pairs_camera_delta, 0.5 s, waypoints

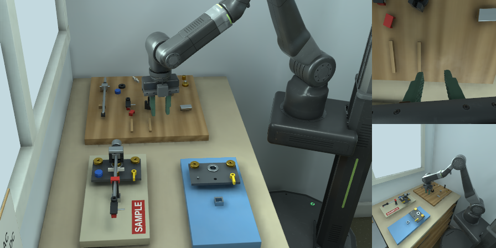R -83 -42 1501, -3 83 55, 97 -11 22, 36. Base. Camera 888, 4 -83 -55

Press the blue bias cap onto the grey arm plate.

position x=-122 y=-80 z=+139 rotation rx=+0.3 ry=-4.3 rz=-2.6 | base forward=+0 left=+0 turn_left=+0.0
